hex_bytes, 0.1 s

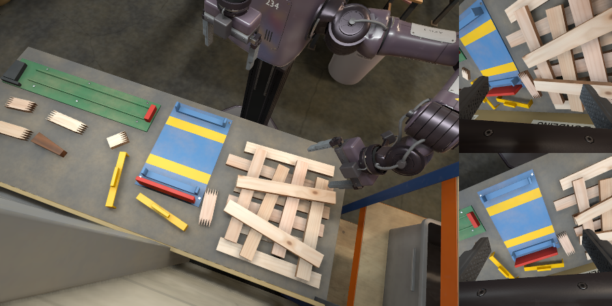R 29 470 457, 0 100 0, 82 0 -57, 110. L 296 631 226, -47 87 18, 56 44 -70, 110. Base. Camera 933, 6 92 38, 100 -6 0

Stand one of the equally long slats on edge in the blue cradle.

8008008008008008000007B77A88F8846829882000800800800
